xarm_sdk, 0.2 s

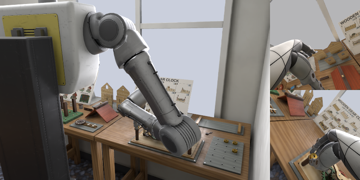R 403 -185 94, 6 2 -100, 96 27 6, 13, tips 16 35 134, 26 64 135, 7 66 135, -11 46 60. L 649 202 370, 0 0 -100, -100 0 0, 104, tips 9 10 133, 25 -112 135, 7 -113 135, -11 -113 131. Base. Camera -565 -525 607, 90 32 -29, 33 -94 -2
right.set_servo_cartesian([403.3, -185.4, 93.7, 176.5, 0.0, 105.7])
right.set_gripper_position(111)
right.move_thumb(16.0, 35.0, 133.7)
right.move_index(26.2, 63.9, 135.3)
right.move_middle(6.6, 65.5, 135.2)
right.move_ring(-10.7, 46.3, 60.4)
left.set_servo_cartesian([649.0, 201.7, 369.7, 179.9, 0.1, -90.0])
left.set_gripper_position(850)
left.move_thumb(8.8, 9.9, 133.1)
left.move_index(24.9, -112.5, 134.8)
left.move_middle(6.5, -112.5, 135.3)
left.move_ring(-11.4, -113.2, 131.3)
base.move(0.0, 0.0, 0.0)

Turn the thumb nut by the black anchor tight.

right.set_servo_cartesian([403.3, -184.4, 93.0, 176.5, -0.1, 105.5])
right.set_gripper_position(2)
right.move_thumb(16.0, 70.0, 117.7)
right.move_index(21.6, 45.3, 127.3)
right.move_middle(6.2, 49.9, 127.9)
right.move_ring(-10.6, 46.0, 60.4)
left.set_servo_cartesian([649.0, 202.3, 369.6, 179.9, 0.0, -89.9])
base.move(-0.1, 0.0, 0.0)
